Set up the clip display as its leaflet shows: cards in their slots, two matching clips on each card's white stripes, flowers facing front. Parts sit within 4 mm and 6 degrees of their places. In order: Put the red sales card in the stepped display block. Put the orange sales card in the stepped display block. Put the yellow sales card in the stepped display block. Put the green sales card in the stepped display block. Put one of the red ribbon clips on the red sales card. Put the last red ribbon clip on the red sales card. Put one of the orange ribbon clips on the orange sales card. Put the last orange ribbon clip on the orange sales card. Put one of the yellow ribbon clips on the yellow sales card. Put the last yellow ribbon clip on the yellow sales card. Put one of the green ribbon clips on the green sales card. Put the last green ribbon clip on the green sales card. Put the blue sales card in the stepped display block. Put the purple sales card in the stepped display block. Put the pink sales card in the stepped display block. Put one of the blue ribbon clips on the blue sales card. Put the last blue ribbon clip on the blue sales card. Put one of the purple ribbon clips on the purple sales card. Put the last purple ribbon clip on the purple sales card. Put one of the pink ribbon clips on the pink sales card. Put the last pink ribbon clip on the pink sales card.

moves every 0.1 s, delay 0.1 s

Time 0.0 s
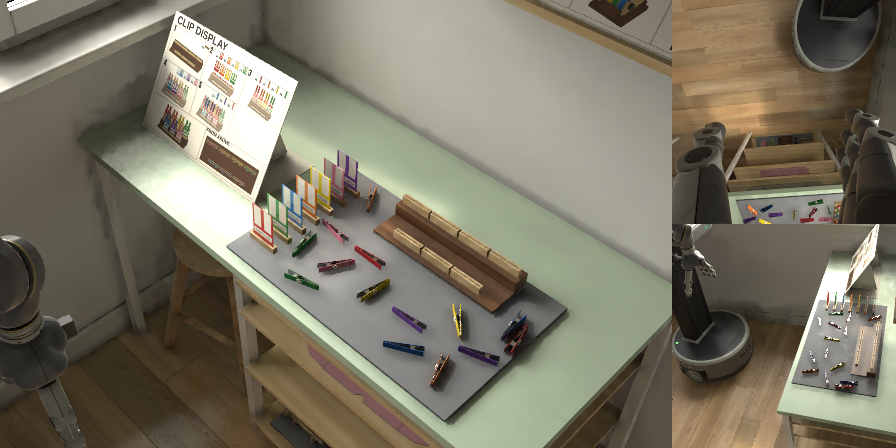C543 R394762439500600500442500581152t500408676i530590678m500590678r470590678e324624449

hold
B501500497
B505500491
B511500481
B517500472
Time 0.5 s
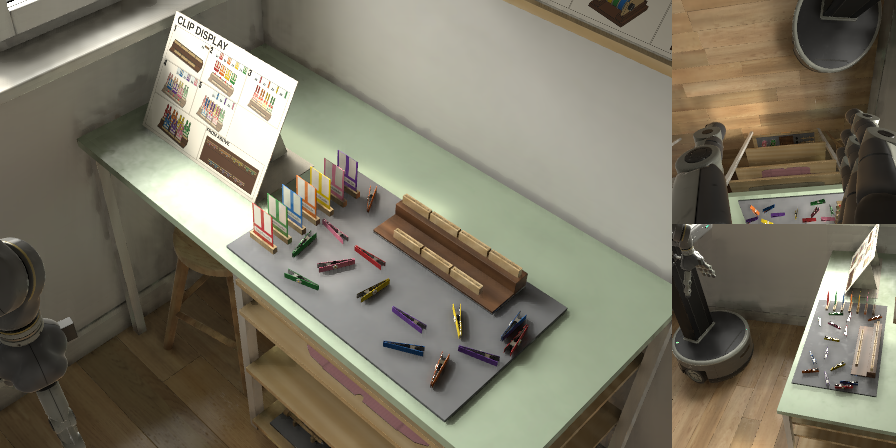C543 R395762438500600500443500582152t500408676i530590678m500590678r470590678e324624449

B522499463
R500500499 B526499454
B530499447
B534498441
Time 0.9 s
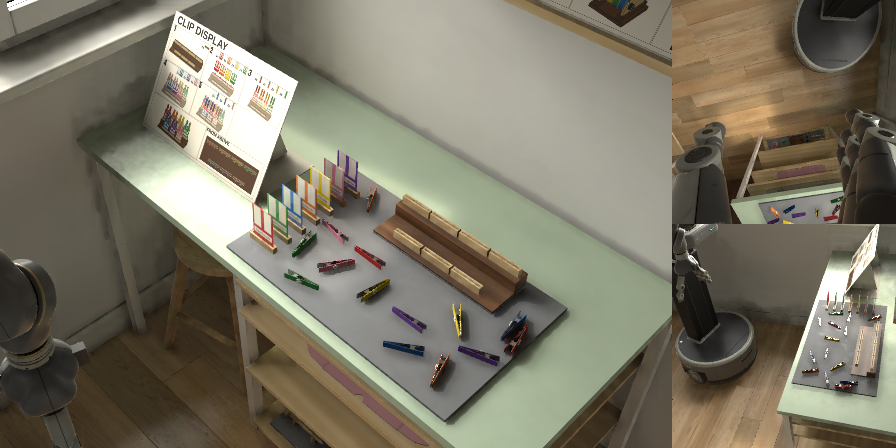C543 R401762427500600500454500589152t500408676i530590678m500590678r470590678e331624447

B538498434
B541497430
B543497426
R500500499 B545497424
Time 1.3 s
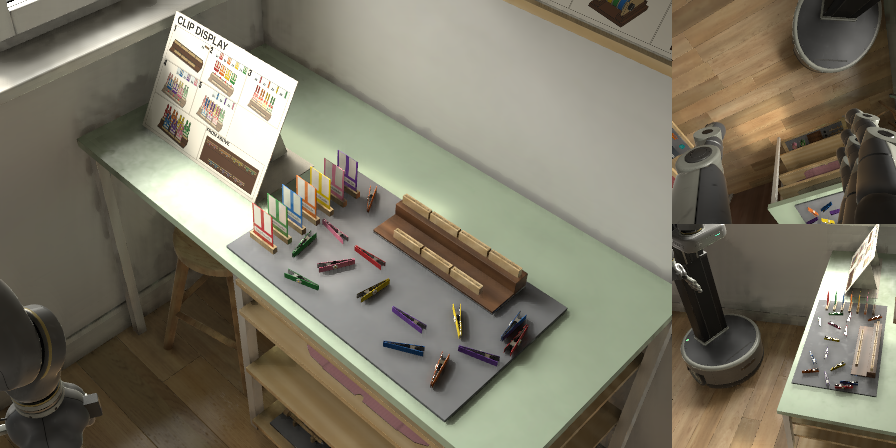C543 R408762408500600500474500596152t500408676i530590678m500590678r470590678e343624443

B546497422
B546496420
B546496420
B545496423
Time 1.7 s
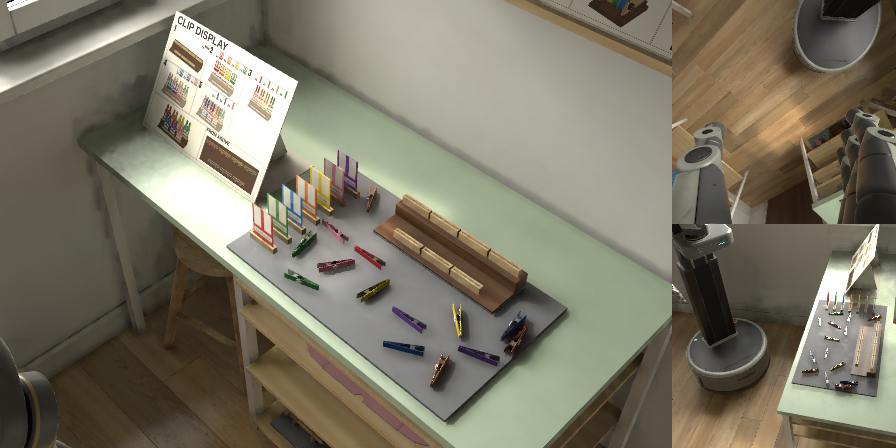C543 R411762385500600500498500600152t500408676i530590678m500590678r470590678e356624434

B544497427
B542497430
B539497433
B535497439
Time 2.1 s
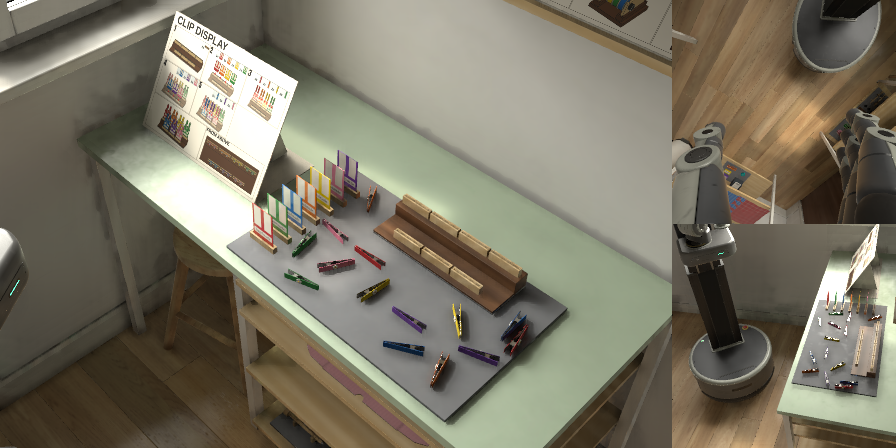C543 R409762363500600500520500598152t500408676i530590678m500590678r470590678e367624423

B531498447
B527498455
B523498462
R500500500 B518499471
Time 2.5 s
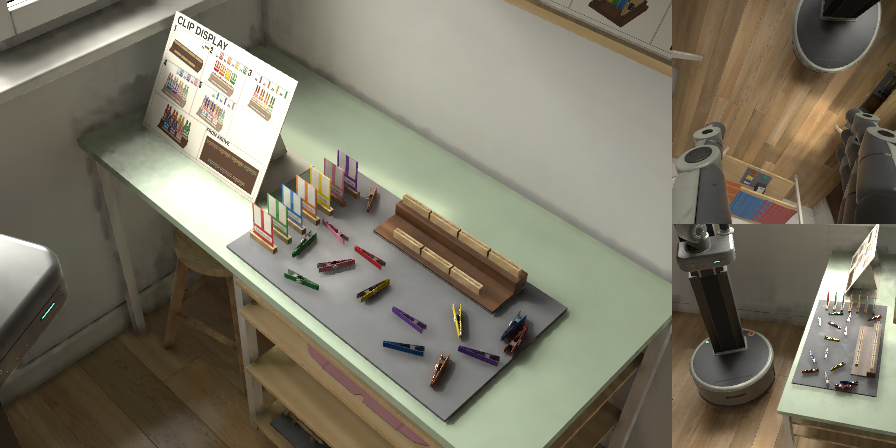C543 R404762348500600500536500593152t500408676i530590678m500590678r470590678e373625413

B512499480
B507499487
R500499501 B503499495
B504499505
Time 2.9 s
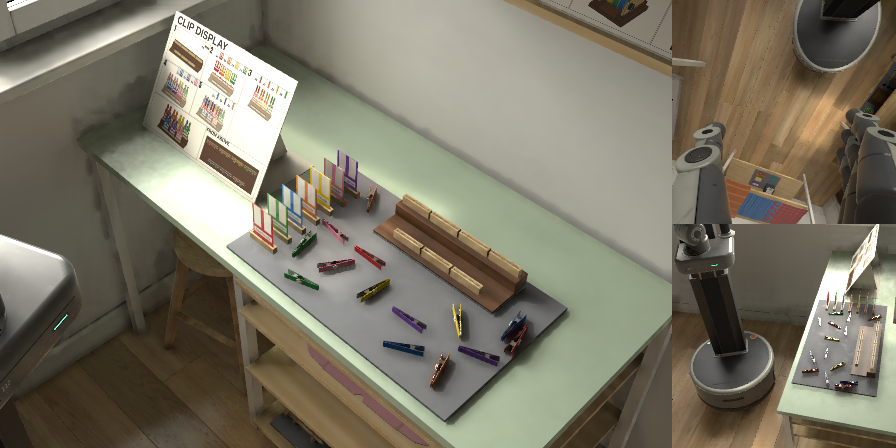C543 R403762343500600500540500591152t500408676i530590678m500590678r470590678e375625409

B510499515
B516500527
R503501500 B522500539
B528500548
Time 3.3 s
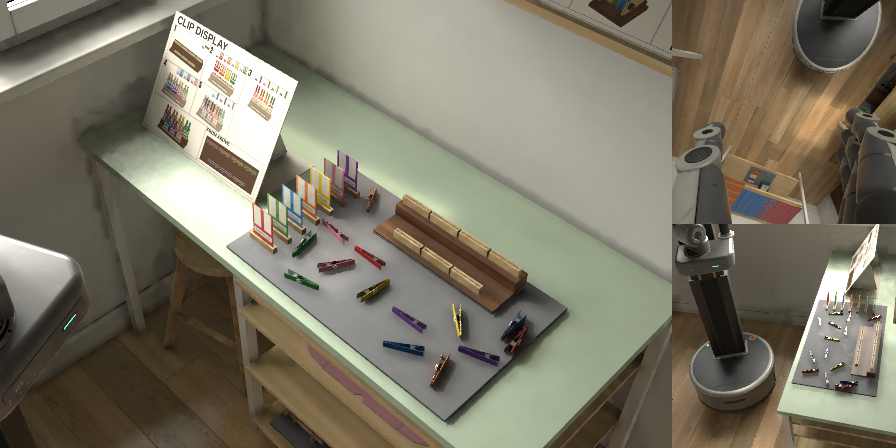C543 R414762344500600500536500593152t500408676i530590678m500590678r470590678e381624408

B533501558
B537502567
R502500501 B541503573
B545503577
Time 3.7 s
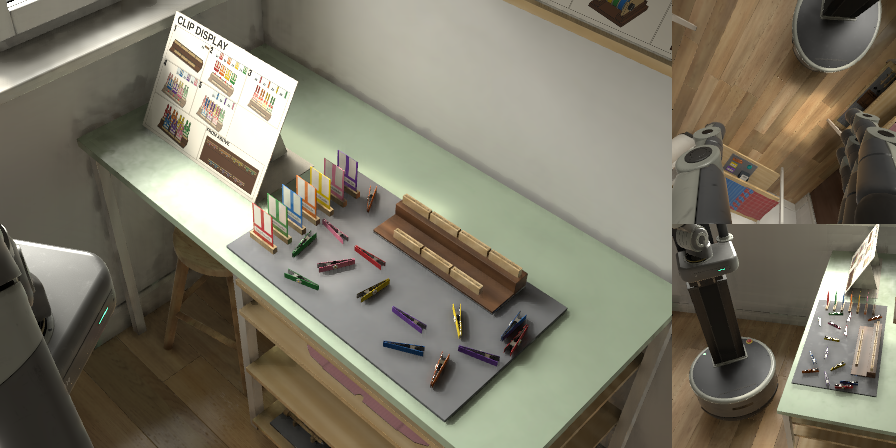C543 R446762352500600500520500598152t500408676i530590678m500590678r470590678e401625409

B548504580
B549504583
B550504584
B551505584
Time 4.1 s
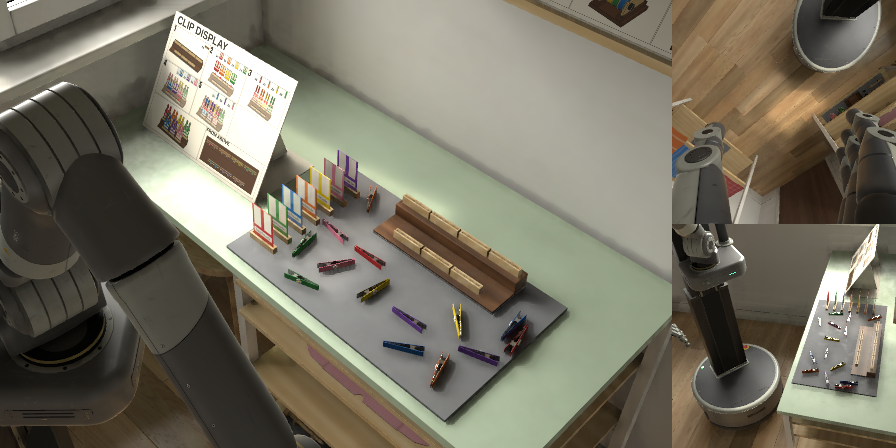C543 R489763371500600500496500600152t500408676i530590678m500590678r470590678e431625416

R500500501 B550505583
B548505578
B546504573
B544504568
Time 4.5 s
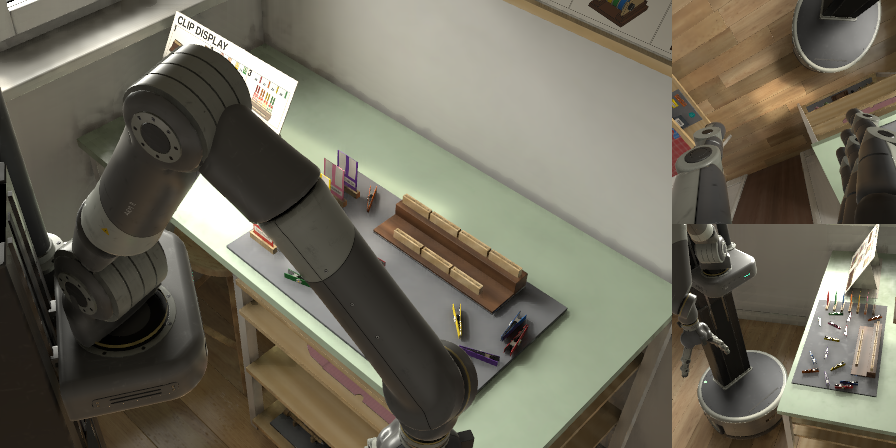C543 R527763402500600500472500596152t500408676i530590678m500590678r470590678e460625432

B540504563
B536503555
R498499499 B531503546
B526502539
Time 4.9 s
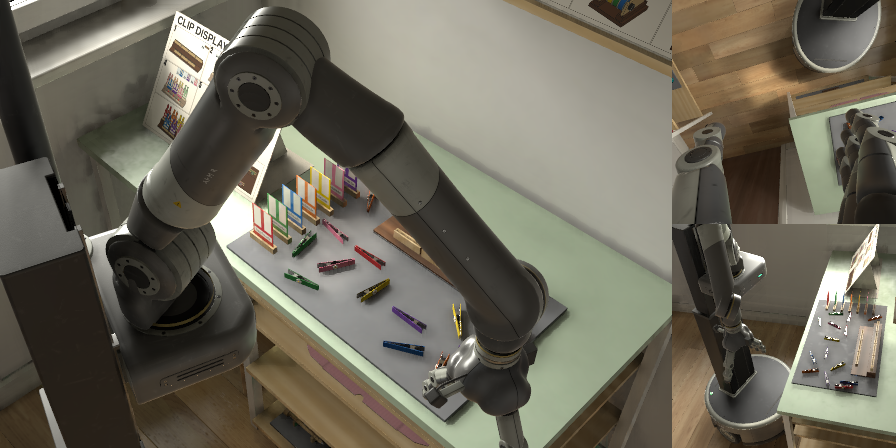C543 R551763431500600500454500589152t500408676i530590678m500590678r470590678e481625449

B520502529
B514501520
B508501512
R499500498
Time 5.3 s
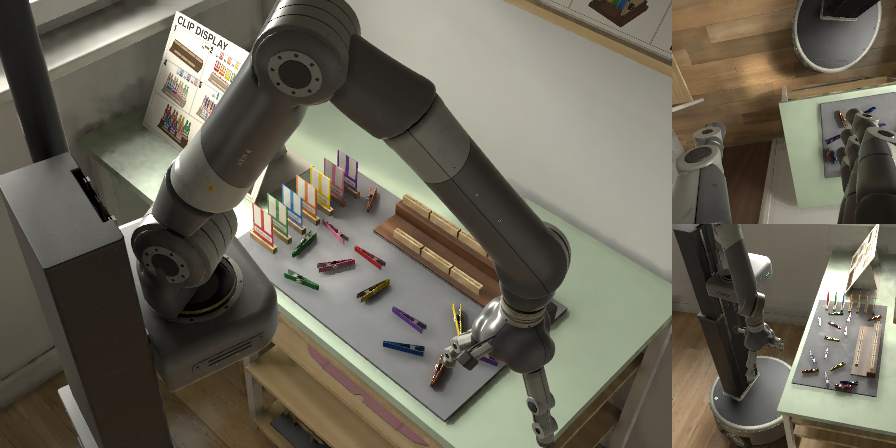C543 R560762446500600500447500585152t500408676i530590678m500590678r470590678e489624459

hold
hold
hold
B500500500
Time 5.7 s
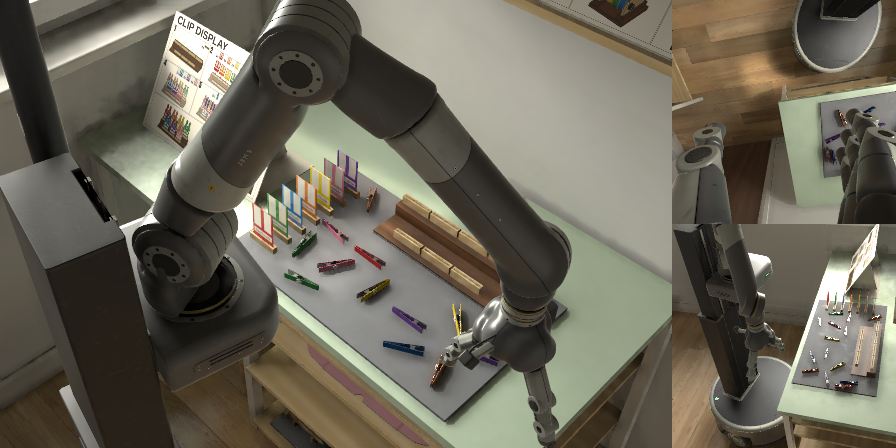C543 R560763446500600500447500585152t500408676i530590678m500590678r470590678e490625459

Ri500504498r500504498
Ri500515493r500515493
Ri500524487r500524487
Ri500527483r500527483
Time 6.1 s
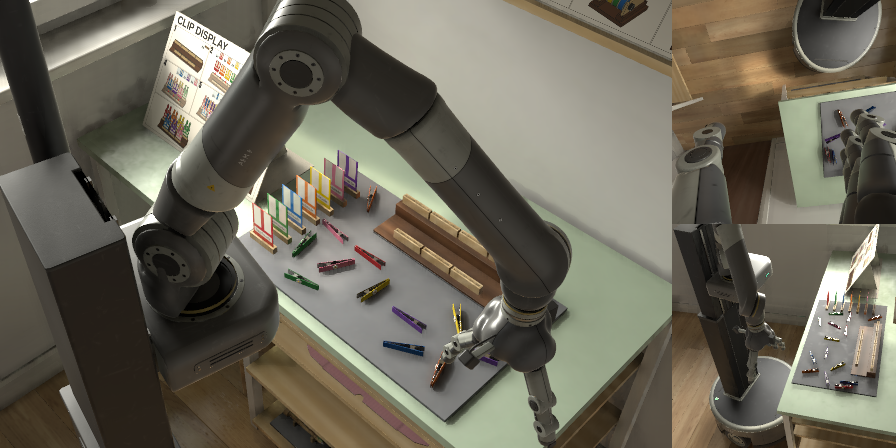C543 R560763446500600500447500585152t500408676i530599674m500590678r470599674e490625459

Ri500521485r500521485
hold
hold
hold
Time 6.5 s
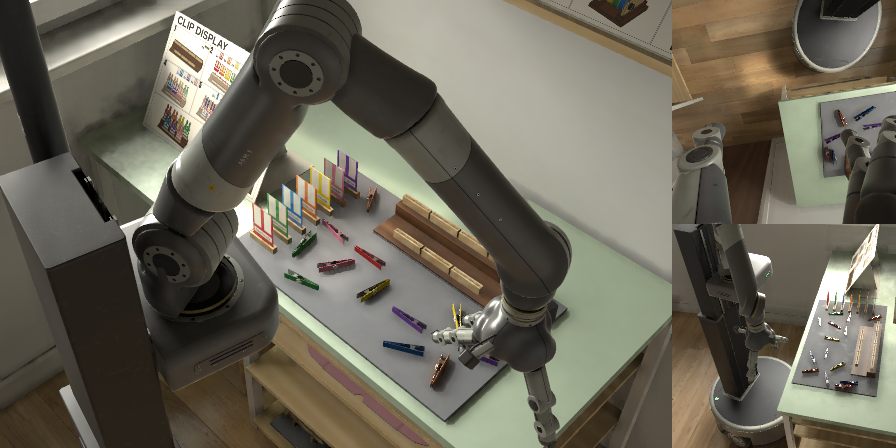C543 R560763446500600500447500585152t500407676i530625657m500590678r470625657e490625459

hold
R500503500
R500508500e500508500
R500515500e499516500
R500520500e500521500
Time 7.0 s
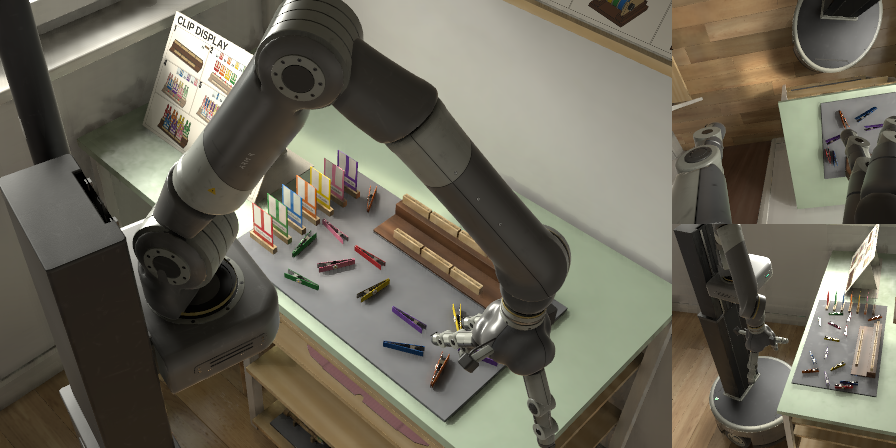C543 R560765446500600500447500585152t500407676i530625657m500590678r470625657e490626459

R500524500e502522500
R500525500e502522500
R500523500e501522499
R500521500e500521500
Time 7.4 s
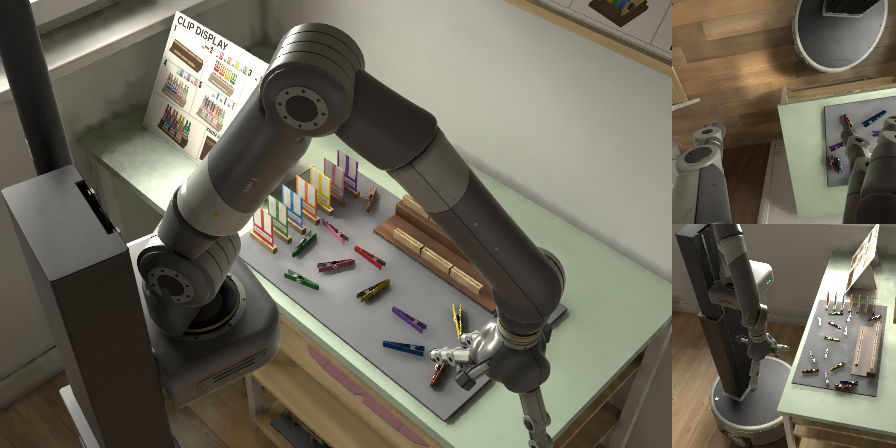C543 R560776446500600500447500585152t500407676i530625657m500590678r470625657e491636459

R500520500e500520500
R500519500e500519500
R500519500e500519500
R499519500e499519500
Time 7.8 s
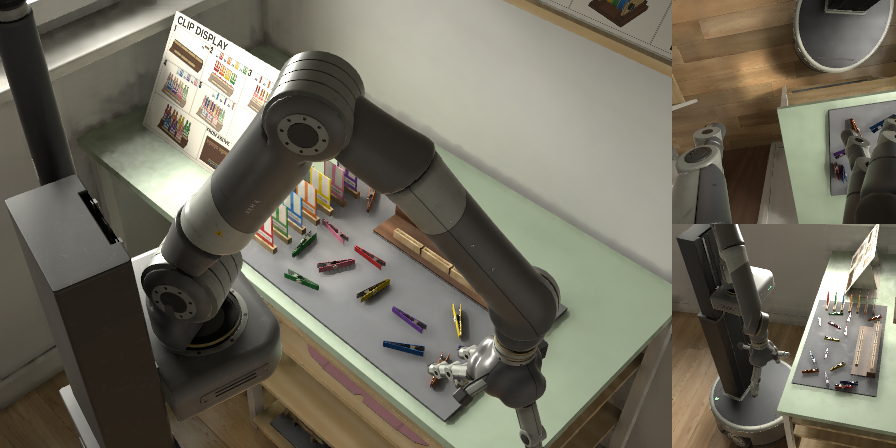C543 R560785446500600500447500585152t500407676i530625657m500590678r470625657e491645459

R500519500e499519500
R500519500e500520500
R500520500e500520500
R500517500e498519501
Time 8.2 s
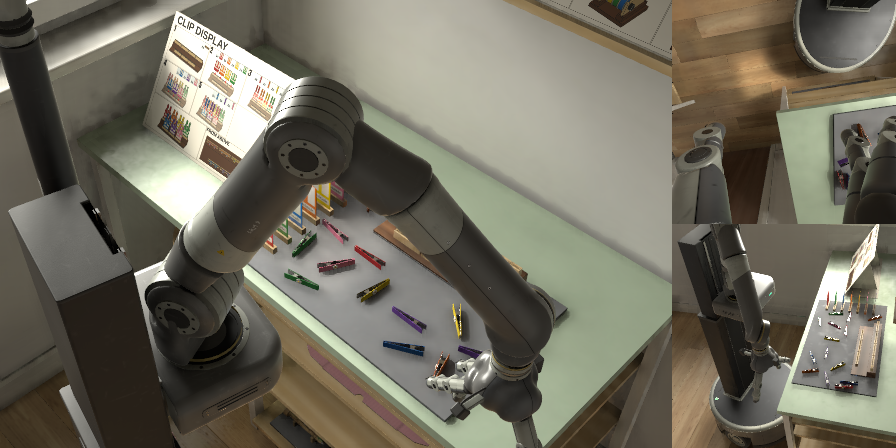C543 R560793446500600500447500585152t500407676i530625657m500590678r470625657e491653459

R500511500e496516501
R500504500
hold
hold
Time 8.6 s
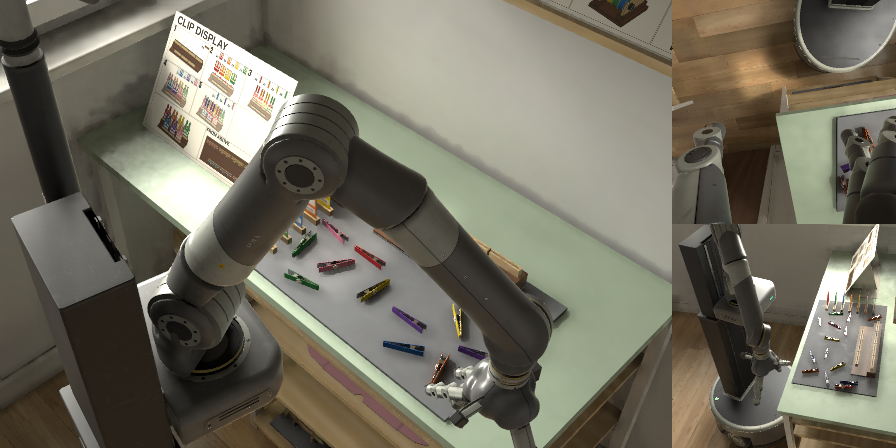C543 R560797446500600500447500585152t500407676i530625657m500590678r470625657e490660459

hold
hold
R495500507500502500500t500504500m500496500
R490500515500504500500t500512500m500488500
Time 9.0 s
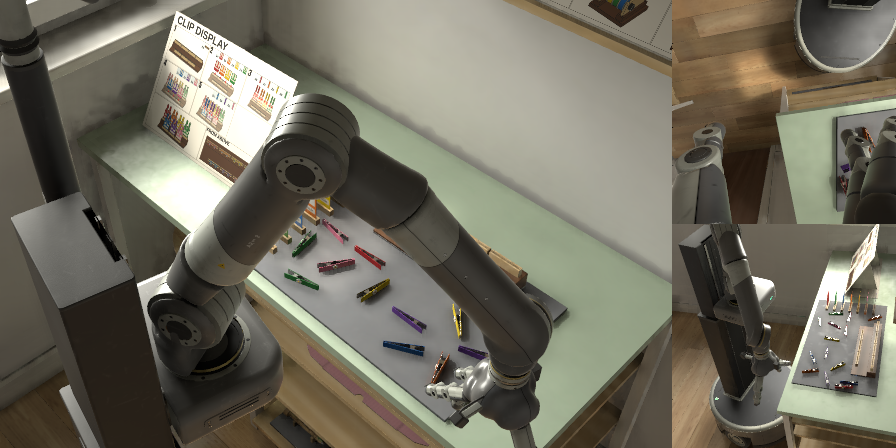C543 R559797446500600500447500585152t500408676i530625657m500590678r470625657e490659459

R481500526500507500500
R475500535500510500500t500510499m500490499
R470500542500511500500t500508499m500490499
R468500545500512500500t500507500m500489500
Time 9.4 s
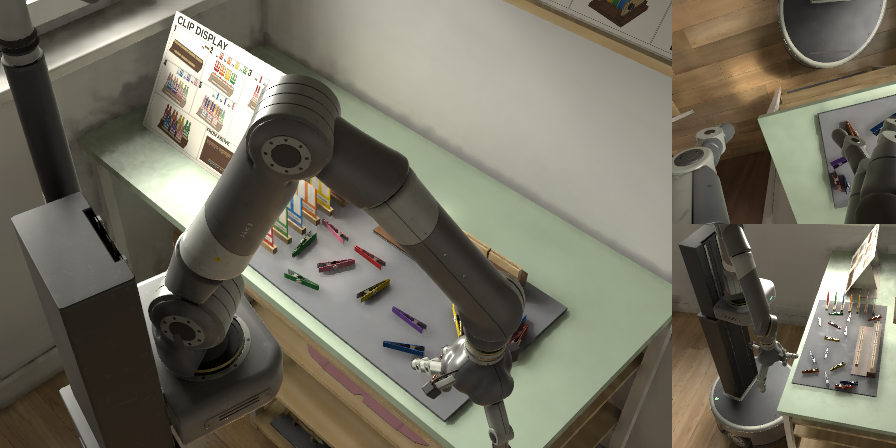C543 R551797459500600500458500591132t500421676i530625657m500576678r470625657e485656465

R468500545500512500500t500507500m500488500
R468500545501512501500t500507500m500487500
R468500545501512501500t500507500m500488500
R468500545500512501500t500508500m500488500
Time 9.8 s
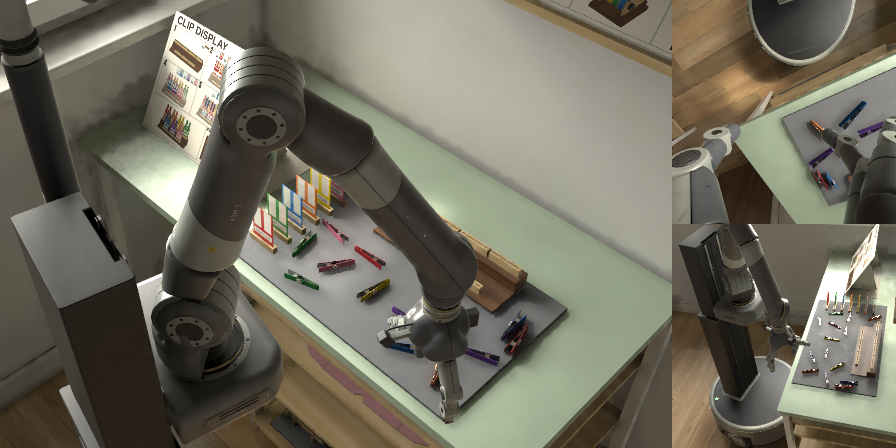C543 R536797479500600500476500597108t500429676i530625657m500560678r470625657e475652473

R468501545500512500500t500508499m500488500
R468501545501512500500t500509499m500488500
R468500545501512501500t500509500m500488500
R469500545501512501500t500510500m500488500
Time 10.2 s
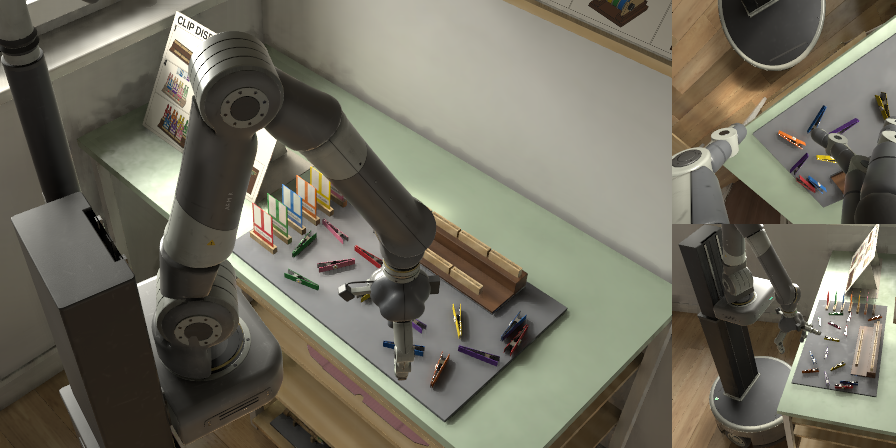C543 R522798499501600499495501600085t500438676i530625657m500546678r470625657e467650478

R469500545501512501500t500510500m500488500
R468500545501512501500t500510500m500488500
R468500545501512500500t500512500m500488500
R468500546501512500500t500512500m500488500
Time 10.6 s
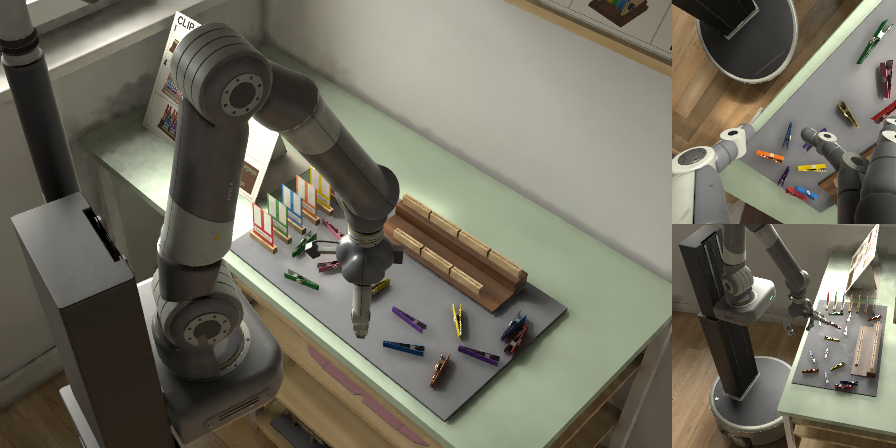C543 R508798519500600499514501599059t500449676i530625657m500532678r470625657e462649482

R469500546501512501500t500512500m500488500
R469500546501512501500t500512500m500495500
R469501545501512501500t500512500m500495500
R468500545501512501500t500512500m500497500
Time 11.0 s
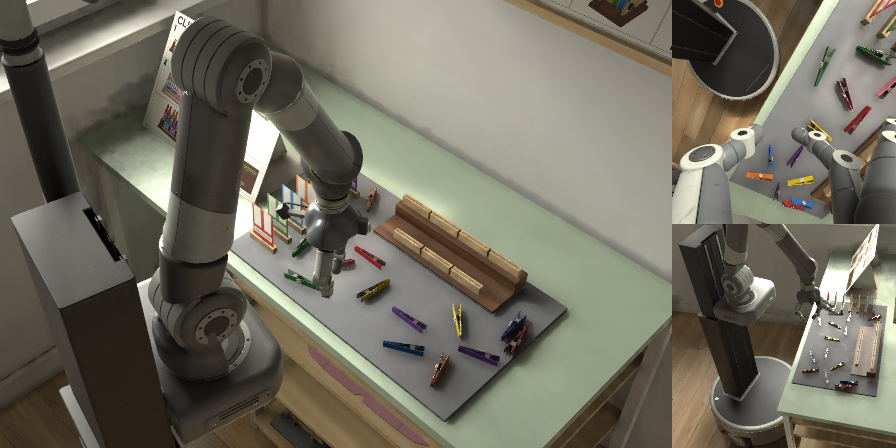C543 R495798539500600499532501595035t500463676i530625657m500520678r470625657e462650488

R468500545501512501500t500512500m500497500
R469500546501512500500t500512500
R468501546501512500500t500503499i500499500m500494498r500499500
R468501545501512500500t500510496i500497503m500481492r500497503
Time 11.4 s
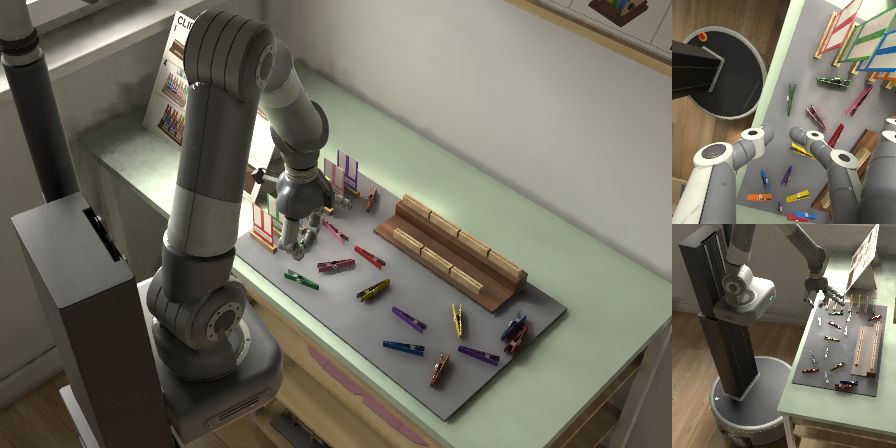C543 R481798559500600499549501587018t500476676i530625657m500517678r470625657e463652498

R468500545501512500500t500502499i500500499m500498499r500500499
R468500544501512501500t500509498i500497503m500491497r500497503
R470500542501512501500t500499502i500501499m500511504r500501499
R474501538501510500500t500500501i500503497m500503501r500503497
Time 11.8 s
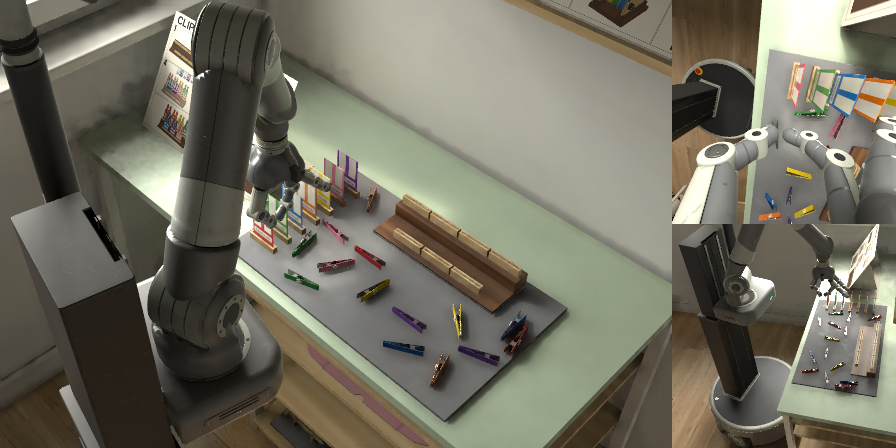C543 R467798579500600499565501576002t500482674i530620661m500507674r470620661e463656510

R481502526501507500500t500498502i500504496m500509503r500504496
R489502515501504500500i500504496m500505502r500504496
R496500507t500500501
Ri500503497r500503497
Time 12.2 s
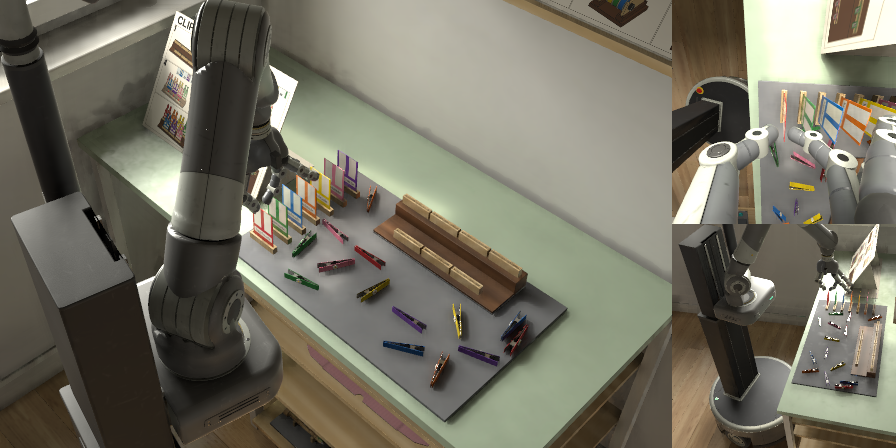C543 R459799590500600499572500570012t500480676i530621660m500516678r470621660e462660519

R500500500i500503497r500503497
R500500500
Ri500503497r500503497
hold
R500501500
R501504500i500503497r500503497
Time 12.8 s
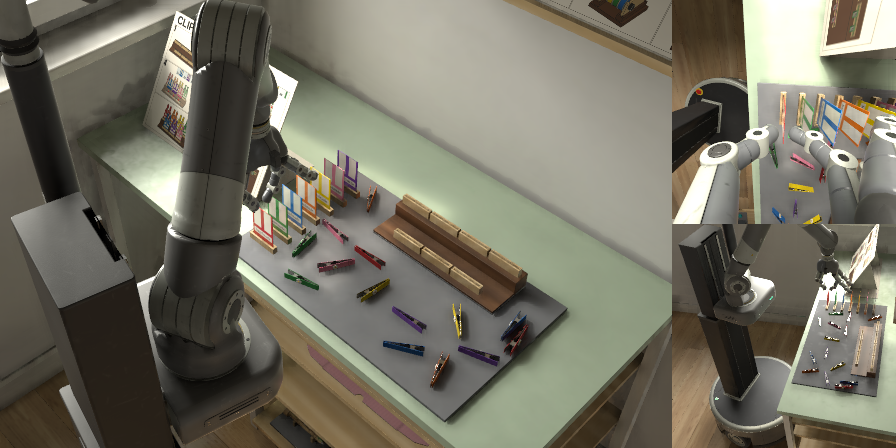C543 R459799590500600500572500570013t500481676i530619662m500516678r470619662e462660519

R501508500
R501512501i500506495r500503497
R501515501i500507494r500503497
R501513500i500507493
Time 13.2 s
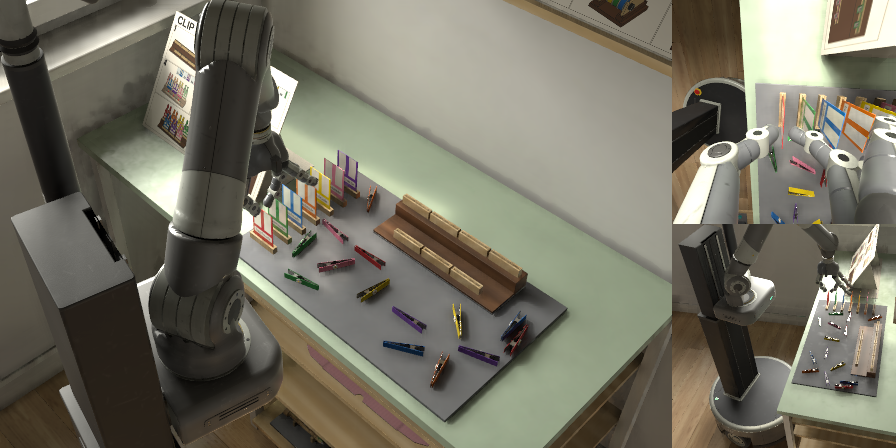C543 R460803590500600500572500570013t500481676i530620661m500517678r470617664e462662522

R500509500i500503497
R500504500i500502498
Rr500506495
Ri500504496
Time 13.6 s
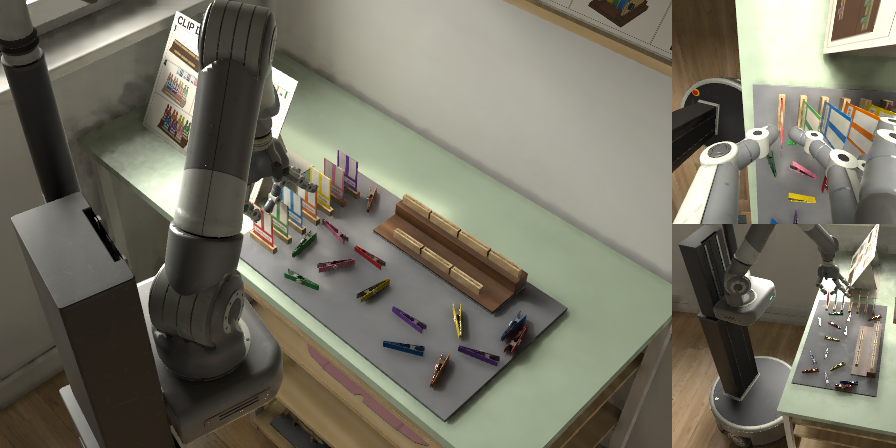C543 R460806590500600500572500570012t500481676i530622660m500516678r470616665e463663524

hold
Rt500505500i500502498m500496500r500507493
Rm500495500
R500500500501501501500t500506500i500503497m500495500
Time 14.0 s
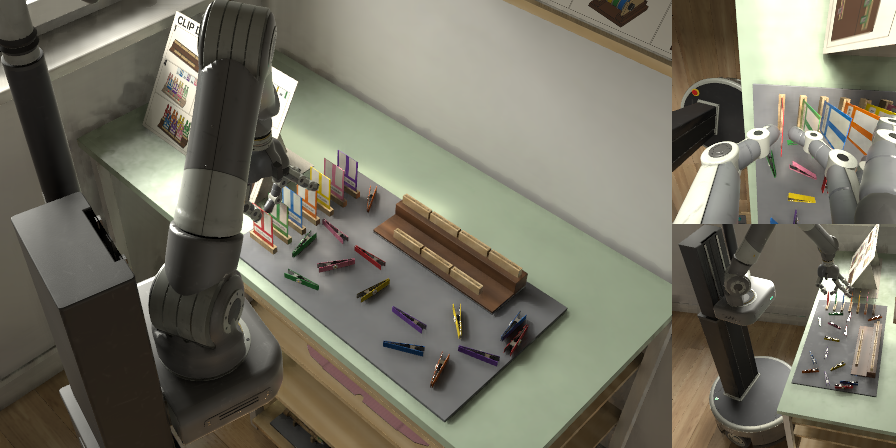C543 R460806590500600500572500570009t500483676i530622660m500515678r470619662e463663524

R500500499t500506500m500495500
R499500499500500500500t500505500m500495500
R499500499t500502499m500497499
R499500499t500504498i500502498m500493497r500504497
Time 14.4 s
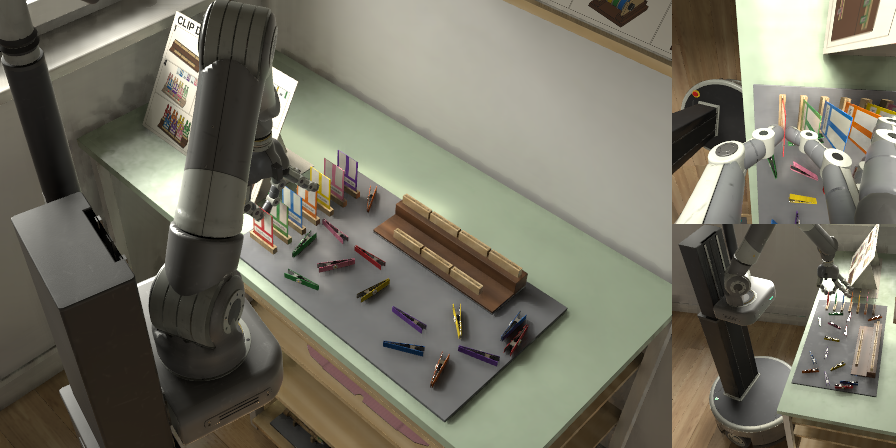C543 R459806590500600500572500569000t500488676i530621660m500510679r470619662e463663524

Rt500506497i500498502m500489495r500499500
R499499500t500507497i500494505m500489495r500495504
R500496500t500508497i500492506m500489495r500492506
R500492500i500492506r500492506
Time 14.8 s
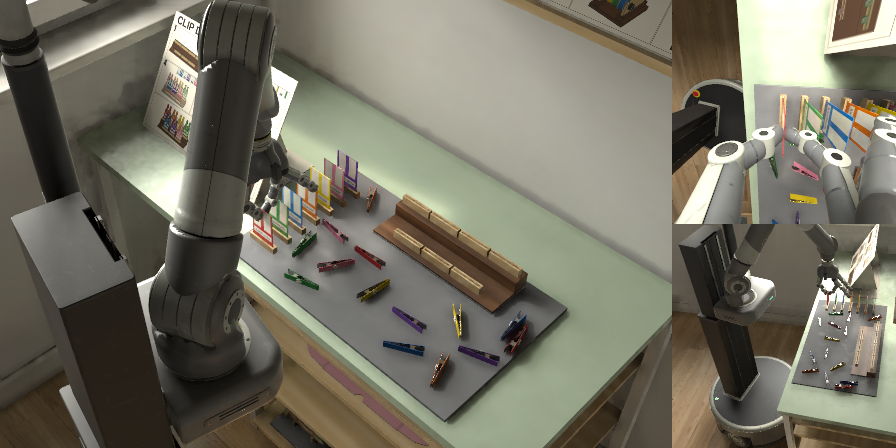C543 R459806590500600500572500569000t500489676i530617664m500509678r470617663e463663524

R502484499t500507497i500494504r500492505
R505476498i500495503r500492505
R512468496i500496503r500492505
R521463494501500501500i500494503r500492505
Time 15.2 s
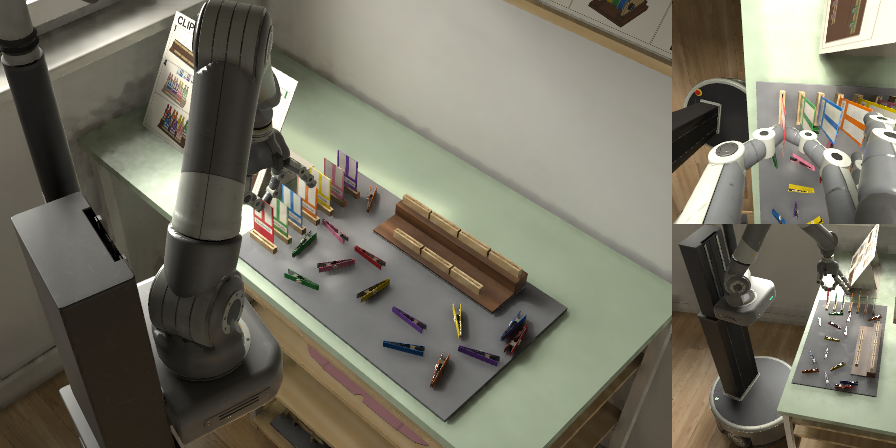C543 R461798589500600501572500569000t500489676i530608670m500509678r470607670e462660519

R529461493502500502500
R535462493501500502500i500498501r500496502
R541472495501500503500i500496502
R547485498502500503500i500495503r500498501
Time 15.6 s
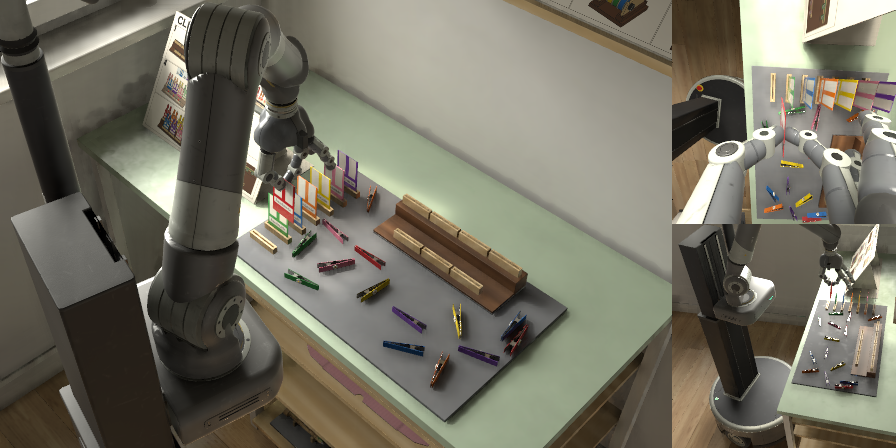C543 R474781586497600504572499570000t500489675i530604672m500509678r470600674e462654506

R552497501502500502500
R554504504501500502500i500497501r500498501
R555507509502500502500
R555507511502500502500
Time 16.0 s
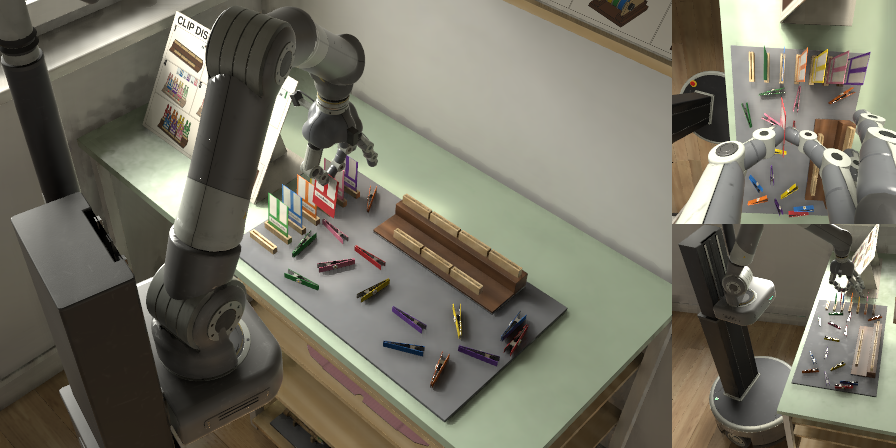C543 R497780587493600506572500570000t500489675i530598675m500509678r470598675e470656505

R553506512502501501500i500497501r500499500
R553506515502501501500
R553506516502500501500r500499500
R552506516502500501500r500498501
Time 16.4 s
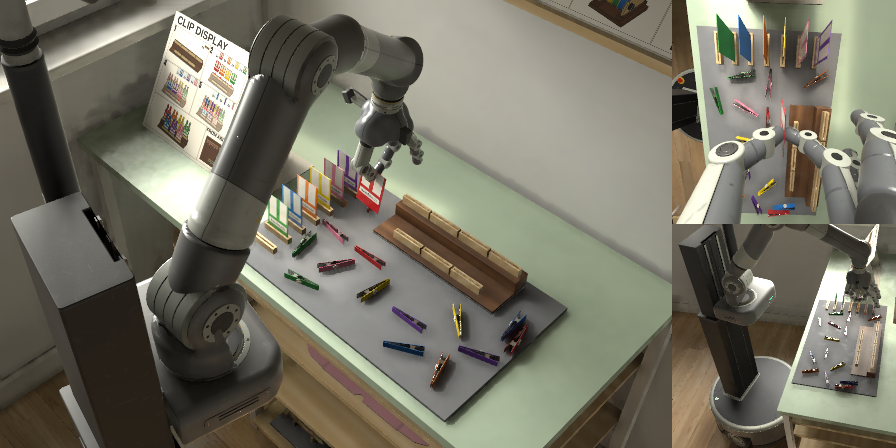C543 R520783593490599509572501569000t500489675i530595676m500509678r470597676e483663512

R546506515e530524510
R537507512502500500500e525522508
R523506508
R511505504
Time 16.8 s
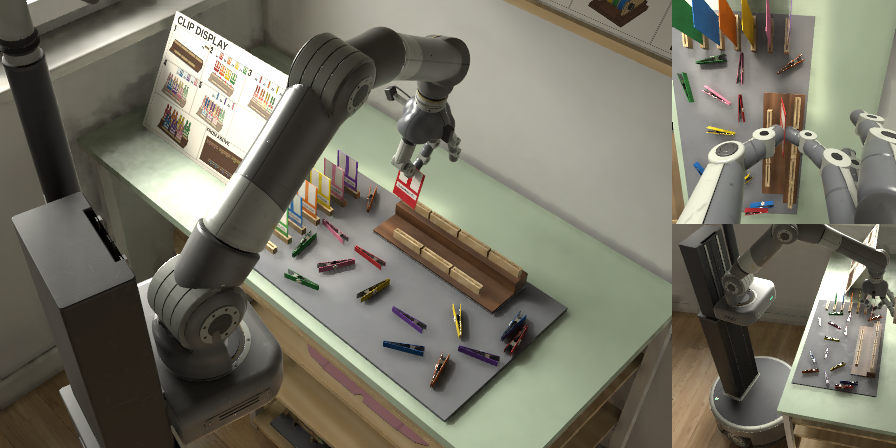C543 R539786599489599511572501570000t500489675i530595676m500509678r470595676e496674517

hold
R501501500
hold
hold
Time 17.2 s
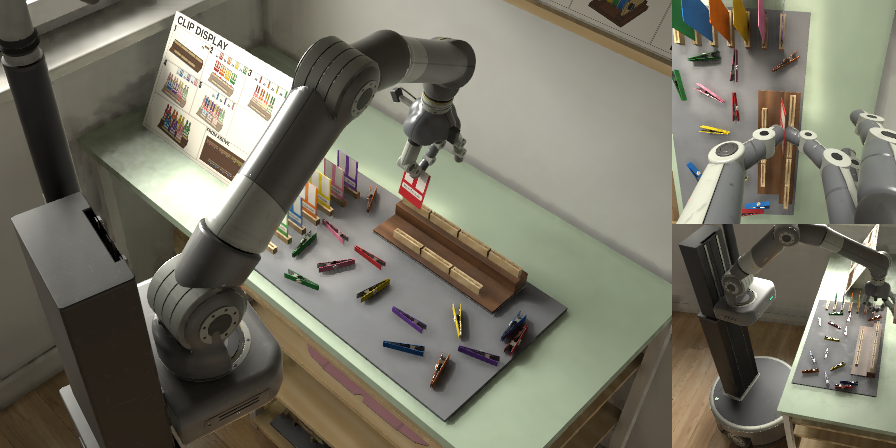C543 R541787600489599511572500570000t500489675i530595676m500509678r470595677e498676518

hold
R505502507
R511505513500501501500
R512507512
R509506508
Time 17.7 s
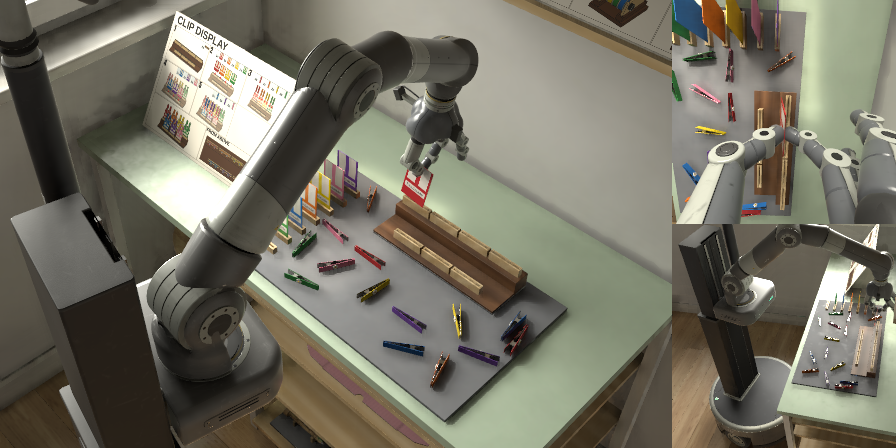C543 R543788603489599511572500569000t500489675i530595676m500509678r470595677e500679520

R504506503
R501507500
R502507497
R503505497500500499500
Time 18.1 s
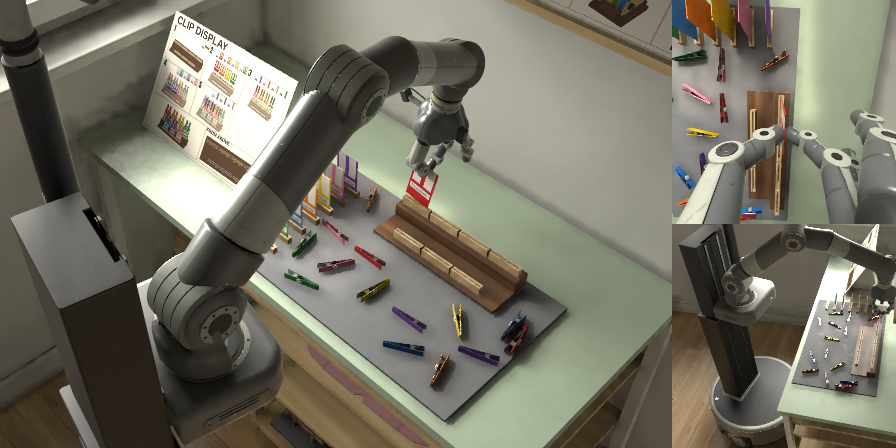C543 R546791605488599511572501569000t500489675i530595676m500509678r470595677e502683522

R500505500498500497500
R495505505495500495500
R492506506494500494500
R492507505494500494500
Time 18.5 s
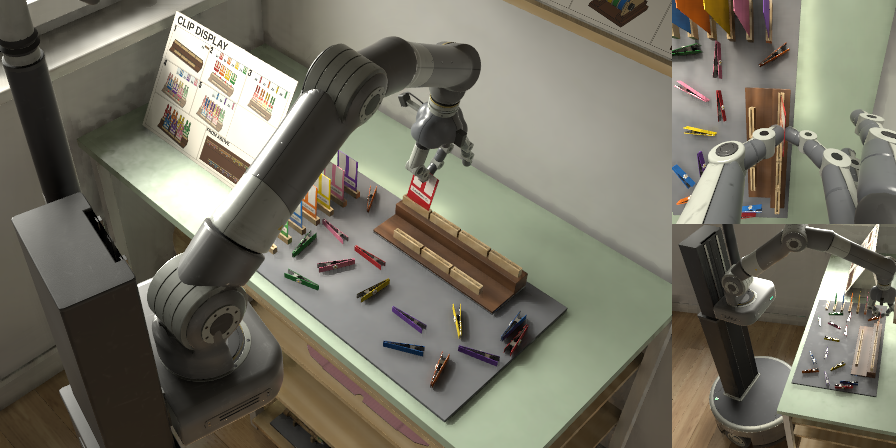C543 R545793605492599508572500569000t500489675i530595676m500509678r470595677e500683525

R495507503495500495500
R496506503497499496500
hold
R499502499
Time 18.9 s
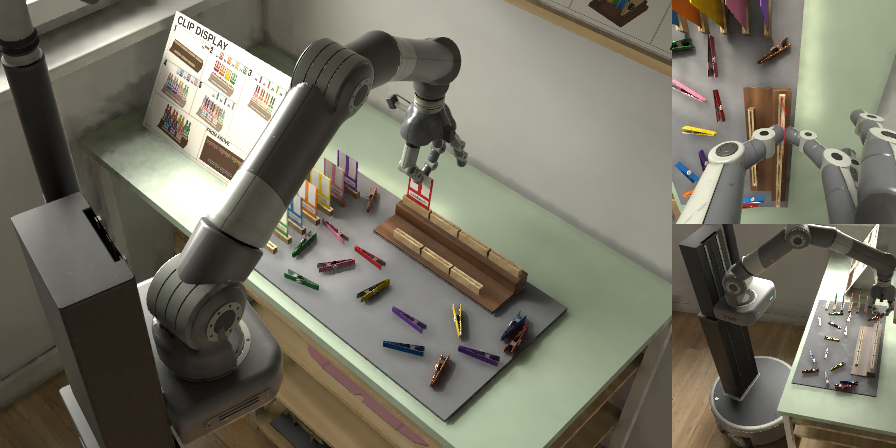C543 R543796607500600501572500569000t500489675i530595676m500509678r470595677e496684530

hold
R500500500
Rt500505498m500492497
Rt500502499m500497499
R500500500500500501500t500499500m500501500
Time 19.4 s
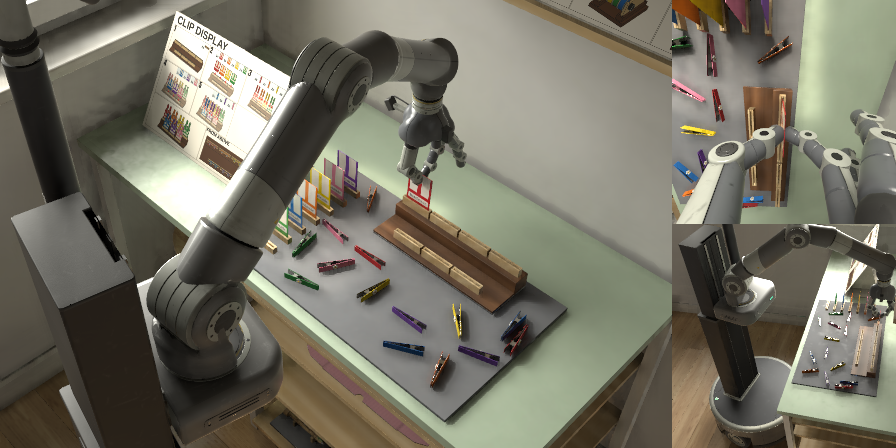C543 R543796606500600501572500570000t500489675i530595676m500509678r470595677e496684530

Rt500498500m500502500
R500500500t500497500m500503500
R500497500t500496500m500504500
R499493500t500494500i500514492m500506500r500515492
